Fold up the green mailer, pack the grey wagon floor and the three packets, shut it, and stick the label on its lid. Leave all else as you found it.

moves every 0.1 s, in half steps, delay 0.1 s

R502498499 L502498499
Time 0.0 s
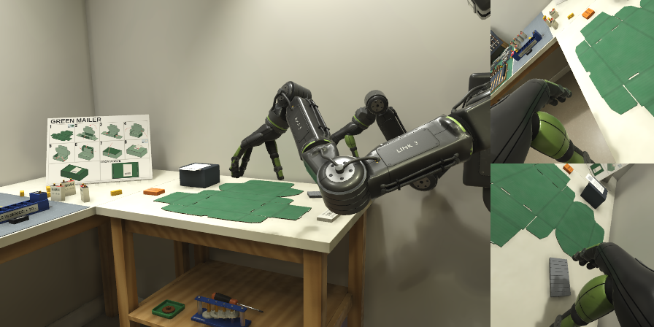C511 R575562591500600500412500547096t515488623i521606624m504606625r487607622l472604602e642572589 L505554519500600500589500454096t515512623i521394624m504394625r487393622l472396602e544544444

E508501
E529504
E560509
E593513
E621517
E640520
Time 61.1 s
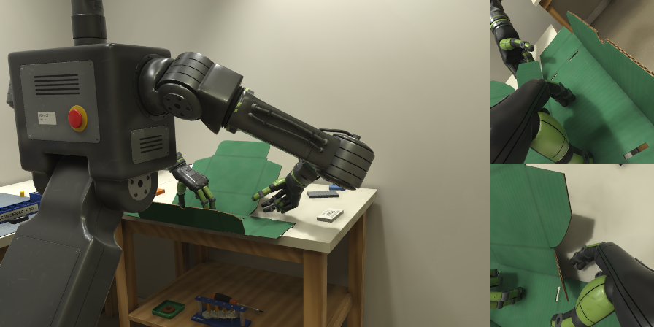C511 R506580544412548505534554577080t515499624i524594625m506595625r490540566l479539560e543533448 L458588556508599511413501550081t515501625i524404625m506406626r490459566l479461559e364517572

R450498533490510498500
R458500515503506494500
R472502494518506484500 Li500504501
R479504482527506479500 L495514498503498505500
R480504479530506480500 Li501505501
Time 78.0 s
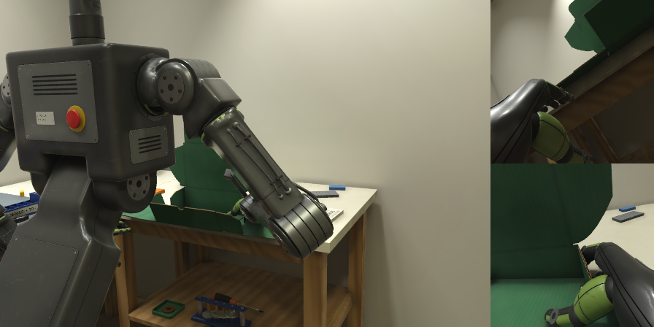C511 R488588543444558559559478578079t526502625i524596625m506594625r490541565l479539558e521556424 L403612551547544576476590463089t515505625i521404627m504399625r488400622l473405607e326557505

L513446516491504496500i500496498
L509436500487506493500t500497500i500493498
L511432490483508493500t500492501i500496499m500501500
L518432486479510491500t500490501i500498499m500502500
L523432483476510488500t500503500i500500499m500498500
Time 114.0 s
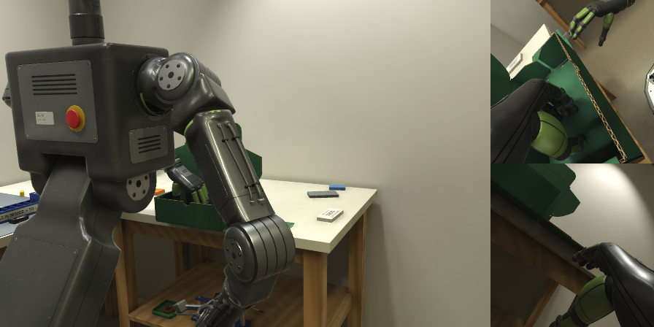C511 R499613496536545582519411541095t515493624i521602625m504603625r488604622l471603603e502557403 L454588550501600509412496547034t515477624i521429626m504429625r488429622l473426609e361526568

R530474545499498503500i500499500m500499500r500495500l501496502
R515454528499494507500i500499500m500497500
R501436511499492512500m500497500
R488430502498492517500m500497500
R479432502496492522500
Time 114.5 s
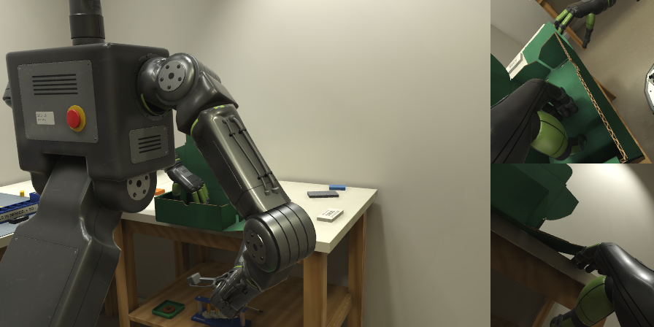C511 R503600504528549583524413543086t515496624i521597625m504597625r488598622l472599605e512551402 L454588550501600509412496547034t515477624i521429625m504429625r488429622l473426609e361526568

R472434508495492525500
R468434512494492528500
R464436517494494532500i500502500m500501500
R461440520496498531500
R458448524496504527500
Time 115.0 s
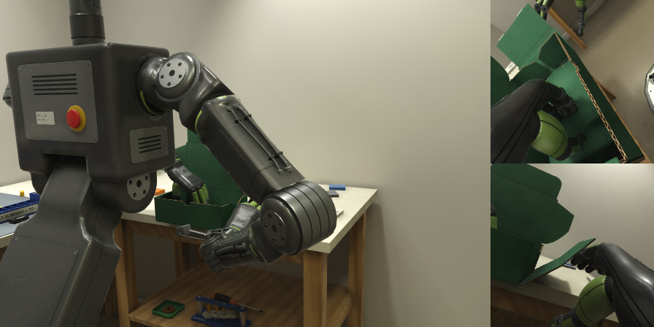C511 R493583507508558581545425549086t515496624i521597626m504597625r488598622l472599605e516544398 L454588550500600509412496547034t515477624i521429625m504429625r488429622l473426609e361526568

R457456530496510522500i501502500
R457462534496516518500
R459470533494518514500
R475482522496510509500
Ri501500499
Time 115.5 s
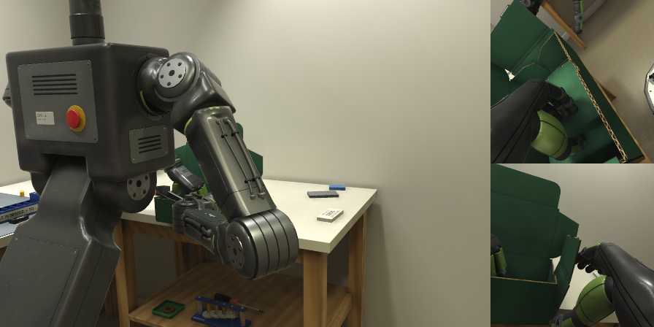C511 R483573514509562578562435545087t515496624i521598626m504597625r488598622l472599605e501556400 L454588550501600509412496547034t515477624i521428625m504429625r488429622l473426609e361526568

R501500502500500500500
Li500487502
Li500487502
Ri501499500
hold
R500500504500502500500t500513500i500485501m500488500r500489500l500493503
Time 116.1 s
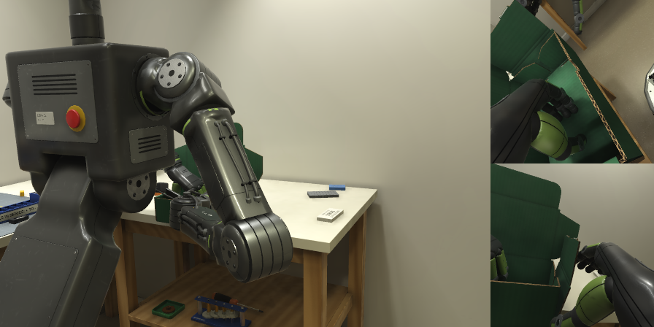C511 R482573515509562578562435545087t515496624i521598625m504597625r488598622l472599605e501556400 L454588549501600509412496547034t515477624i521429625m504429625r488429622l473426609e361526568

R501498511499504498500i500485501
R501496515499504498500t500512500i500486500m500488500r500489499l500492503
R502496517496504497500t500504500i500498500m500499500r500493500l500491502
R500494518496504497500t501514500i500493500m500496500r500495500l500492501 Li501487501
R499492516496504497500t502524497i500488499m500493499
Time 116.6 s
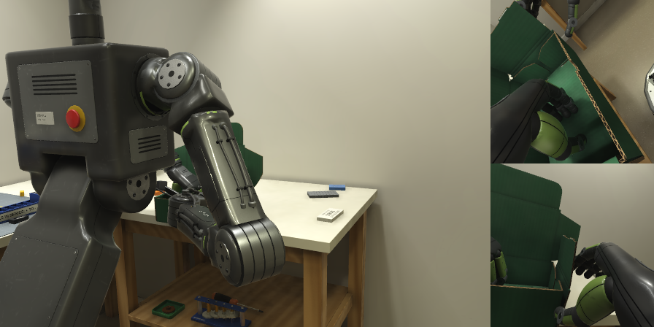C511 R483573517512563577562435543059t515510624i521584625m504585626r488584622l472586610e497560403 L454588549501600509412496547034t515477624i521429626m504429625r488429622l473426609e361526568

R499494516495504496500t502525496i500486499m500491499
R498494517496504493500t500494500i500502500m500499500
R495492516494502492500t500486501i500508501e491516521
R488490515487496489500t501484501i501509501 Li502488501
R483494516484492486500t501493500i501506500 Li502488502
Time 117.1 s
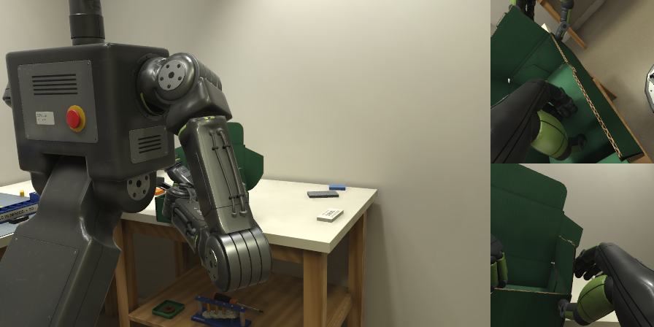C511 R482571521518566573559434545051t515514624i520580626m504580625r488582622l472583609e494564408 L454588550501600510412496547034t515477624i520428625m504429625r488429622l473426609e361526568

R481496515484490483500t501500500 Li503488502
R479500516484486482500t500503500i501501500
R479508516479482482500i502499500
R483514511477478483500i502498500 Li502489501
R489518506476476488500i502497500
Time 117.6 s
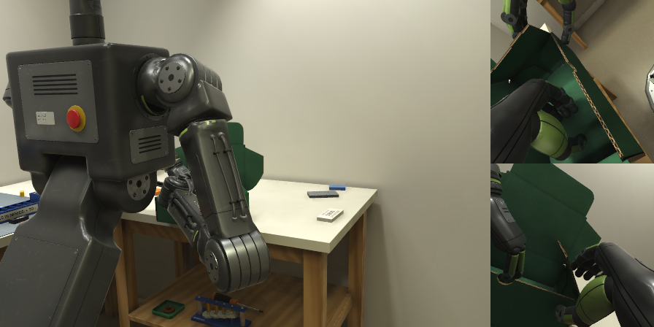C511 R477572524521574563542434563056t515512624i520585625m504580625r488582622l472583609e495566413 L454587550501600510412496547034t515477624i521428626m504429625r488429622l473426609e361526568

R496516502480480492500i501496500
Ri501495500
R500504500497498499500i500495500
R500502500
Ri500496500 Li502490502
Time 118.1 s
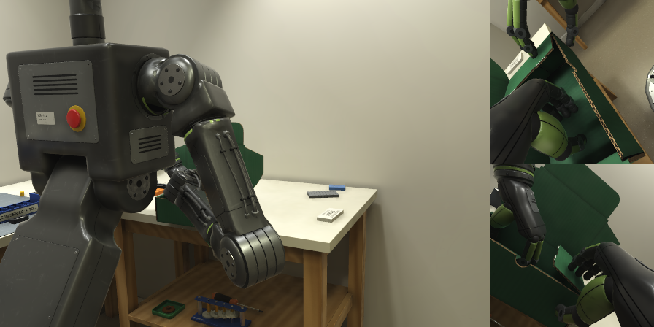C511 R476574524519580558531440573055t515512624i522583625m504581625r488582622l472583609e499565415 L454588550501600509412496546034t515477624i521428625m504429625r488429622l473426609e361526568

Ri500496500
R504502498497492499500t500497500i500499500m500503500r500502500l500503500
R508502494492480497500
R511500490489470497500t500498500i499500500m500503500
R512500489487468498500i499498500m500501500e590448503 Li502491501
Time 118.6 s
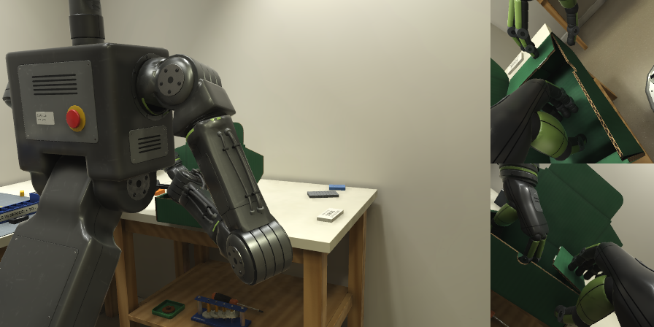C511 R476574523514581556523442578059t515510624i522584625m504584625r488584622l472586609e509560414 L454587550501600509412496546034t515477624i521428626m504429625r488429622l473426609e361526568

R511500490487468498500e589444510
R510500493487468498500
R510498497485468497500i500496500m500499500
R511496499484468495500
R510498502484470495500i500495500
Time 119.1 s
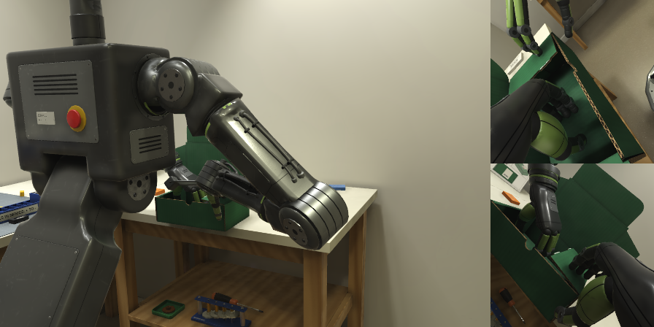C511 R478574521501587548495452587060t515510624i521585625m504585625r488584622l472586609e531545419 L454588550501600509412496546034t515477624i521429625m504429625r488429622l473426609e361526568

R510498502482470496500m500498500
R510498502482470496500
R509498504481470494500
R507502505481472494500
R508504507483472493500
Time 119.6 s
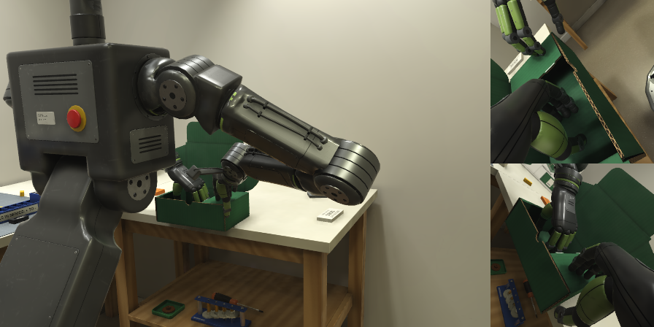C511 R481574522494594533467467588058t515510624i521582625m504583625r488584622l472586609e543531428 L454588550501600509412496547034t515477624i521429625m504429625r488429622l473426609e361526568

R509506509483470493500i500501500
R508508511482472491500i500503500
R509510513484472490500 Li501491501
R509514513484470490500m500501501
R509516513484470490500
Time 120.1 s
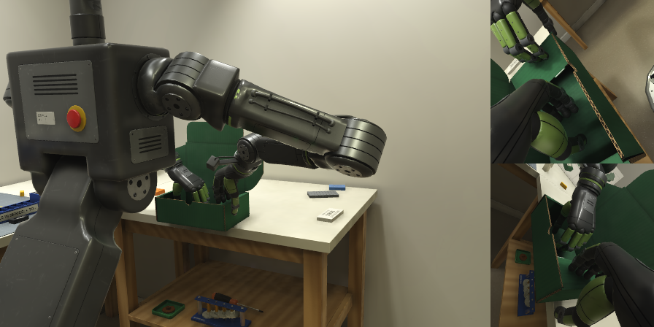C511 R483575524495598519441482579059t515510624i521583625m504583625r488584622l472586609e547524439 L454588550501600509412496546034t515477624i521428625m504429625r488429622l473426609e361526568

R509518513486468491500e506488546
R509522513489468492500m499499501
R507522514491468491500
R507524514493468490500m499497500r499500500
R509524513494466492500
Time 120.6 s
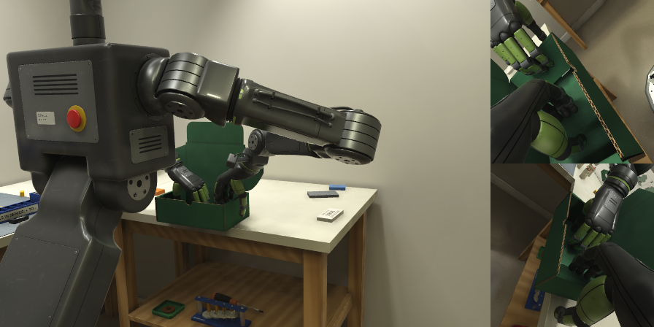C511 R486580528500600509419494559060t515510624i521584625m504585626r488584622l472586609e548522450 L454588550501600509412496547034t515477624i521428625m504429625r488429622l473426609e361526568

R506520511495474494500 Li502491502
Rm500498500
R500502500
Li501491502
Rm501498500
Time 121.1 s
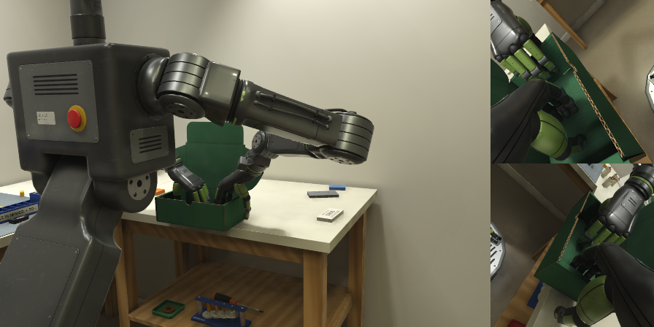C511 R487583529502600507411499547059t515510624i521584625m503584626r487584622l472586609e547523454 L454588550501600509412496547034t515477624i521429626m504429625r488429622l473426609e361526568

R506502511t500505500m501499500r501495500l500496500
R512506532
R512508536t500505500r500495500l500496500
R504508520t500504500r500501500l500496500
R497508506t500504500r500501500l500496500
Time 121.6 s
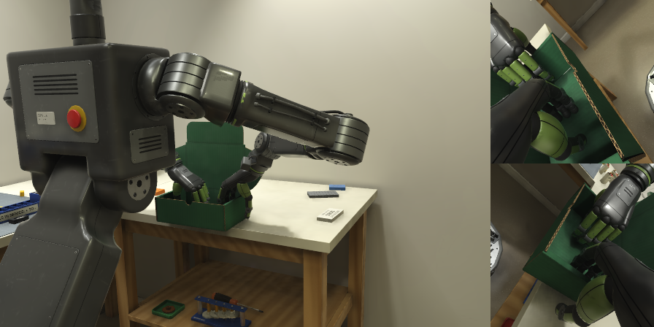C511 R489585535502600506411499547054t515516624i521584625m504584626r488581622l472581609e546525459 L454587550501600509412497547034t515477624i521429626m504429625r488429622l473426609e361526568

R494508501500500500500t500504500r500501500l500496500 L494520497503500505500i502491501
R494508501t500503500l500496500
R494508501t500503500l500496500
R494506501t500503500l500496500 L491518496
R494502501t500501500i500499500l500505500 Li501490501
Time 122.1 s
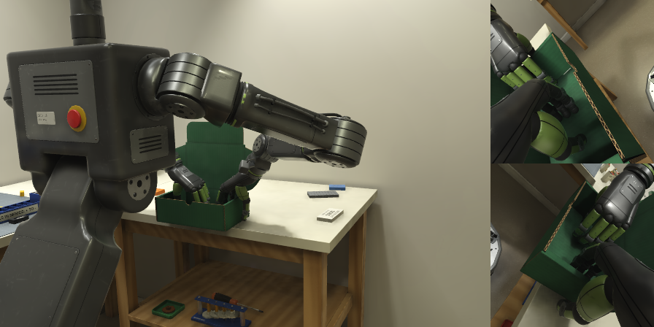C511 R487587536502600506412499547048t515521624i521584625m504584626r488582622l472574609e545526460 L454588550501600510412496546034t515477624i521429626m504429625r488429622l473426609e361526568

R494500501t500505499i500496500m500498499r500499500
R494500501 Li501491501
R494500501t500505499i500496500m500497500l501500500
R496498502t500505499i500496500m500497500r500499500 L494518497
Rt500507499i500496500m500497500l500498500
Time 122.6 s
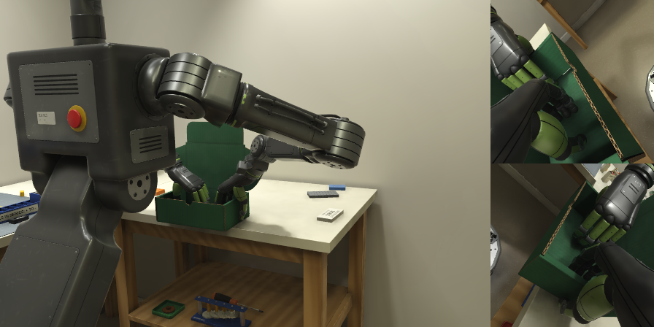C511 R486587537502600506411499547043t515523624i521580625m504581625r488581622l473579610e545527461 L454588550501600510412496546034t515477624i521429625m504429625r488429622l473426609e361526568

R502498499t501509499i500496500m500497500r500498500
R504498498t501510498i500495500m500497500
R504498495t501511497i500494499m500496499r500498500l500498500
R504498495t500512497i500493499m500496499r500498500
R503496496t500511497i500493499m500496499r500498500l500498500 Li501491502
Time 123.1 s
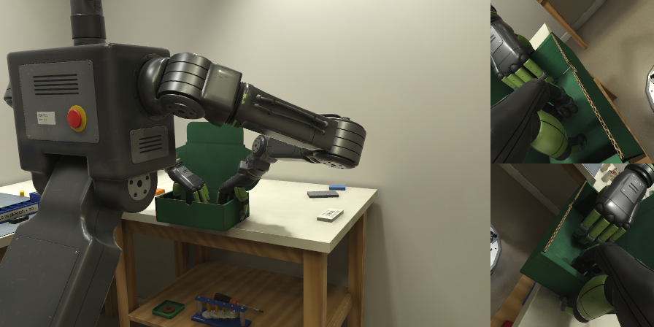C511 R487587536502600506412499547033t515529623i521576625m504577624r488578622l472577610e545526460 L454588550501600510412496546034t515477624i521429625m504429625r488429622l473426609e361526568

R504496498t501511498i500493499m500496500r500498500l500498500
R505496497t501512497i500493499m500496500r500497499l500498500
R504496495t501513497i500493499m500496500l500497500
R504496495t501513496i500491499m500495499r500498500
R505496497t501513496i500490498m500494499r500498500l500497500
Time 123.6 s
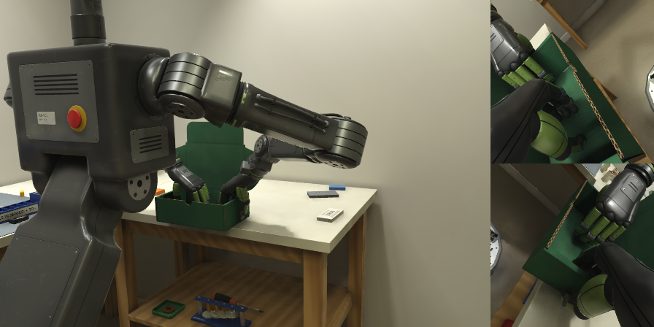C511 R489587535502600506411499547025t515534623i521573625m504574625r488575621l472573610e545526459 L454588550501600509412496547034t515477624i521429625m504429625r488429622l473426609e361526568

Rt501514496i500488498m500493499
Rt501515495m500492498r500498500
Rt502516494i499487497m500491498r500498500l500499500
Rt502518493i499486497r500497500l500498500
Rt502519493i499485497m500491498
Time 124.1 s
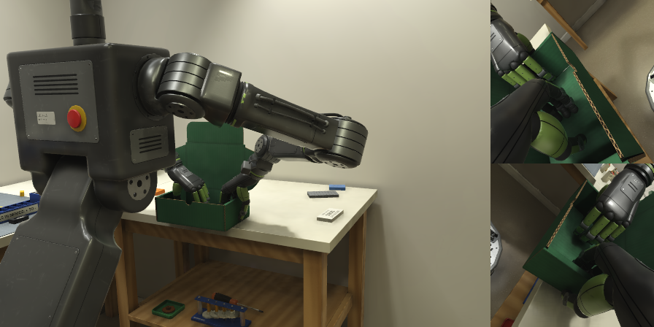C511 R489587535502600506411499546023t516535623i521573625m504573625r488573621l472571610e545526459 L454588550501600509412496547034t515477624i521429625m504429625r488429622l473426609e361526568

Rt502520492m500491497r500497500
Rt502521491i500485496m500491497r500497500
Rt502522491i500485496m500491497r500497499l501498500
Rt502522491r500497499
Rm500493498r500497500
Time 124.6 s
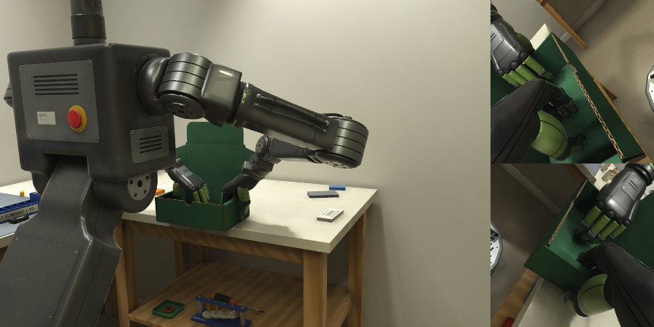C511 R490588535502600506412499547012t516539622i521566624m504567624r488568621l473568610e545526458 L454588550501600509412496547033t515477624i521429625m504429625r488429622l473426609e361526568

R493492499t502521490i499488496m500493498l500498500
R491490500r500498500
R489490501t503521491i500489497m500494499r500498500l500498500
Rr500498500
Rt503522490r500498500l500498500 Li502489501
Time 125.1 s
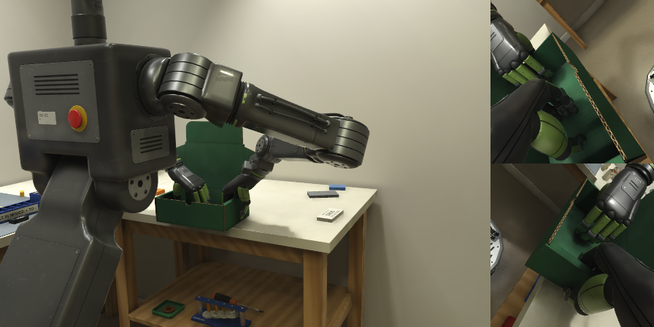C511 R490587535503600506412500547006t515541622i521561624m504563624r488565621l473565610e546526458 L455588550501600509412496547033t515477624i521430625m504429625r488429622l473426609e361526568

Rt503523489i499491497m501495498r500498500l500498500
Rt503523489r500498500l500498500 Li502488502
Rt502514494i500495498m500497499r500499500l500499500 Li501488502
Rt500502499i501499500m499500500r500501500l500501500
R492492502t500498500i501502500m499502500r500503500l500503500 Li501487502
Rt500497500i500504500m500504500r500505500l500506500
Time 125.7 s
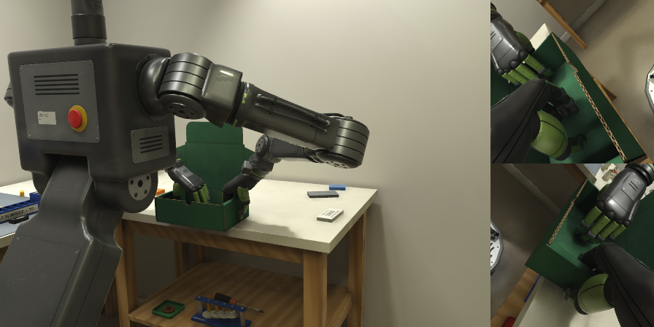C511 R489587535502600506412499547008t515539623i521561624m504562624r488564621l472564610e545526458 L454588550501600510412496547033t515477624i521430625m504429625r488429622l473426609e361526568

Rt500490500i500509501m500509501r500509500l500509500
Rt500487500m500506501r500505500l500508500
Rt500487501m500504501
Rt500493501m500502501r500500501 Li501488502
Ri499501501
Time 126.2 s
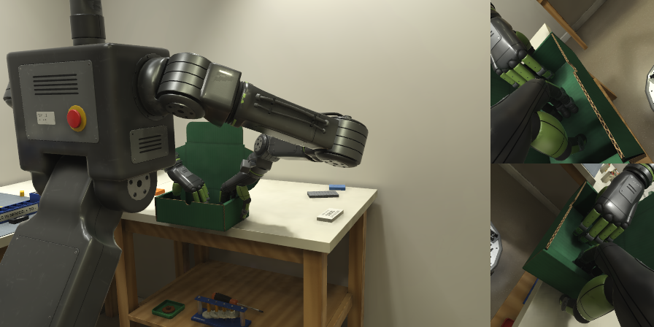C511 R488586535502600506411499546030t515525624i522570625m504570624r488571621l472574610e545526459 L454588550501600509412496547034t515477624i521429625m504429625r488429622l473426609e361526568

Rr500501500
Ri500501500
hold
R501486497 Li501487501
R501456497
R502430499e512466501
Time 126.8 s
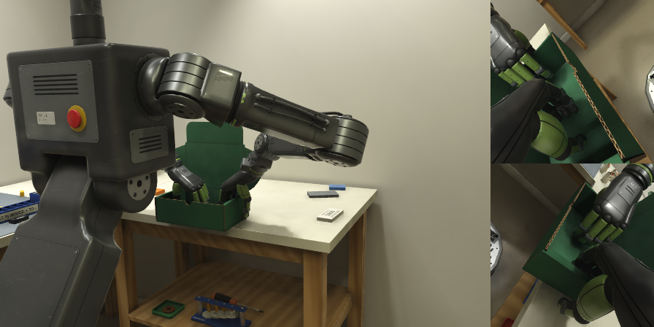C511 R489582535502600506412499547034t515522624i521571625m504571625r488572621l472574610e546524458 L454588550501600509412496547034t515477624i521429625m504429625r488429622l473426609e361526568

R505420497
R509430486497500504500
R509454466490498516500
R508474460489498522500
R506488477493500513500
